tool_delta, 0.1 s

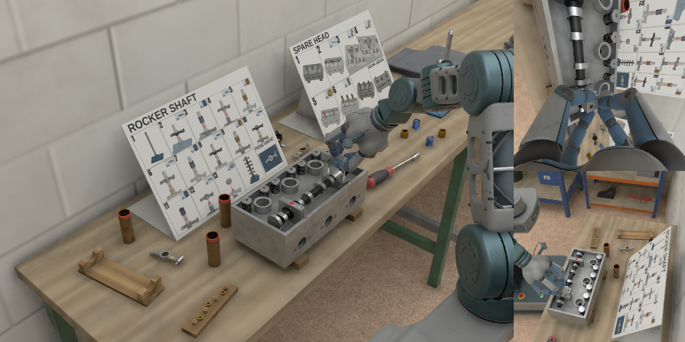R 182 725 1113, -45 79 42, 7 -44 90, 13, tips 0 -23 158, 10 0 152, 0 9 152, -26 0 158. Base. Camera 908, -1 57 82, 100 1 0

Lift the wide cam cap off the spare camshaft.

R511515513497497503487t500516492i490500494m500490494r528501485 B500500500
